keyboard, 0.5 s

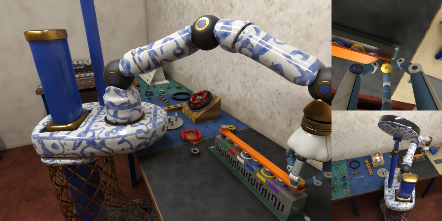R 326 380 383, -1 100 1, 13 1 -99, 22, tips 0 -19 146, 18 8 146, -16 9 146. Base. Camera 509, -2 41 91, 100 4 0

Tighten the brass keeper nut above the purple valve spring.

> e20 x15 index -2 3 0 middle -2 -3 -1
